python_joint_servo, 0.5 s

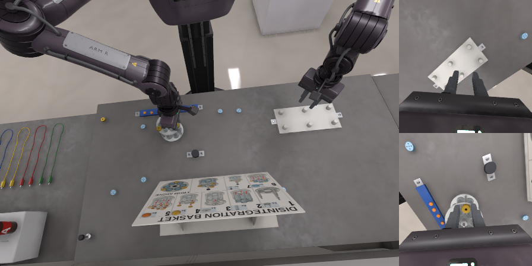R joints 100 34 -125 114 -60 -4 -84, 393 -140 102, 0 0 -100, 94 -33 0, 25. L joints 111 67 -127 111 -71 1 -99, 421 338 157, 0 0 -100, -77 -64 0, 30. Torso joints 816. Base. Camera 746 -42 790, -40 -2 -92, 14 99 -9
right.servo_j([1.749, 0.593, -2.183, 1.994, -1.042, -0.070, -1.471])
right.gripper.move(0.025)
left.servo_j([1.942, 1.175, -2.212, 1.934, -1.241, 0.024, -1.735])
left.gripper.move(0.030)
torso.move(0.816)
base.move(0.000, 0.000, 0.000)

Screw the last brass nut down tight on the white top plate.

right.servo_j([1.739, 0.591, -2.183, 1.983, -1.040, -0.074, -2.128])
right.gripper.move(0.000)
left.servo_j([1.934, 1.172, -2.216, 1.930, -1.231, 0.020, -1.737])
torso.move(0.820)
